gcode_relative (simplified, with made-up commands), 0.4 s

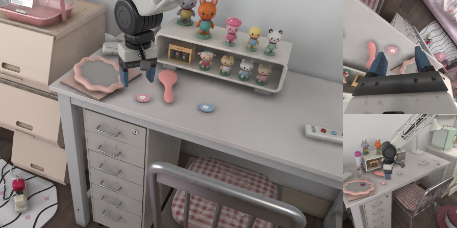R 849 281 118, 0 0 -100, 0 100 0, 66. Camera 75 593 618, 70 -39 -60, -44 -90 8

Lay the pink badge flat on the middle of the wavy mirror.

G91 G1 X41.2 Y-36.2 Z-61.8
